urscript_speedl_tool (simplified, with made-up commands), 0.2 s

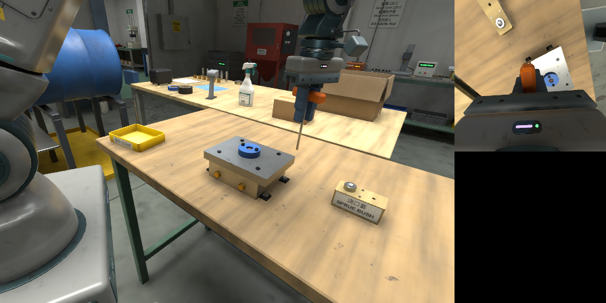R 177 145 474, -1 100 1, -90 0 -44, 17. Base. Camera 342, 2 46 89, 100 -4 0

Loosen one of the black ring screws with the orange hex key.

speedl(in_tool([-0.152, 0.121, 0.007, 0.00, 0.03, 1.90]), a=5)
rq_move(255)
set_base([0.000, 0.000, 0.00])
